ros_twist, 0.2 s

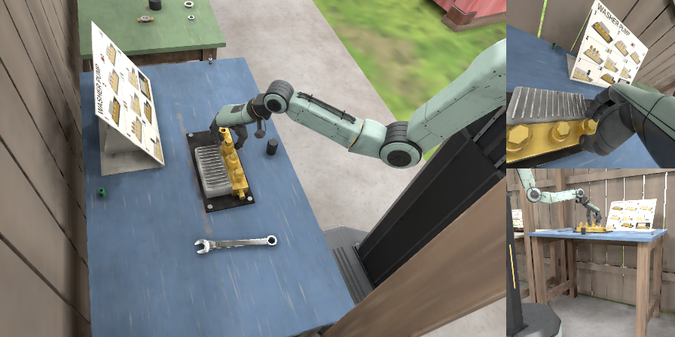R 541 -343 933, -1 0 -100, 79 -61 0, 37, tips 19 28 149, 30 84 150, 8 85 150, -13 49 80. Base. Camera 788 372 1817, -26 -54 -80, -95 30 11

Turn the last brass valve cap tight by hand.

twist: {linear: {x: 0.000, y: 0.002, z: 0.000}, angular: {x: 0.00, y: -0.01, z: 1.08}}
gripper: {position: 0.038}
thumb: {thumb_x: 0.000, thumb_y: 0.000, thumb_z: 0.000}
index: {index_x: 0.000, index_y: 0.000, index_z: 0.000}
middle: {middle_x: 0.000, middle_y: 0.000, middle_z: 0.000}
ring: {ring_x: 0.000, ring_y: 0.000, ring_z: 0.000}
cmd_vel: {linear: {x: 0.000, y: 0.000}, angular: {z: 0.00}}
